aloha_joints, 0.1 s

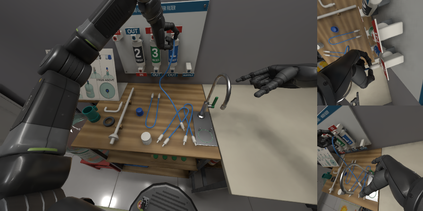R joints -39 121 53 101 -33 42 -146, 524 -159 246, -28 81 -52, 95 16 -28, 72, tips 15 -12 123, 15 106 124, 6 44 74, -10 40 66, -21 39 60. L joints 111 30 -67 72 88 -89 166, 675 114 317, 57 -72 -40, 11 -41 90, 0, tips 17 -35 106, 22 -57 108, 6 -43 65, -10 -41 58, -21 -41 53. Torso joints 182. Base. Head 18 39. Camera 174 25 481, 61 24 -75, 30 -95 -6
[1.939, 0.525, -1.171, 1.258, 1.542, -1.556, 2.892, 0.00, 0.017, -0.035, 0.106, 0.022, -0.057, 0.108, 0.006, -0.043, 0.065, -0.010, -0.041, 0.058, -0.021, -0.041, 0.053, -0.684, 2.108, 0.921, 1.770, -0.576, 0.726, -2.540, 0.75, 0.015, -0.012, 0.123, 0.015, 0.106, 0.124, 0.006, 0.044, 0.074, -0.010, 0.040, 0.066, -0.021, 0.039, 0.060, 0.182, 0.000, 0.000, 0.000, 0.312, 0.681]

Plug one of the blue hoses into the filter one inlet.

[1.941, 0.509, -1.172, 1.205, 1.526, -1.540, 2.867, 0.01, 0.019, -0.051, 0.096, 0.022, -0.040, 0.097, 0.006, -0.044, 0.063, -0.010, -0.041, 0.057, -0.021, -0.042, 0.051, -0.690, 2.113, 0.923, 1.762, -0.572, 0.727, -2.544, 0.75, 0.015, -0.012, 0.123, 0.016, 0.106, 0.124, 0.006, 0.043, 0.074, -0.010, 0.040, 0.066, -0.022, 0.039, 0.060, 0.182, 0.000, 0.000, 0.000, 0.312, 0.681]
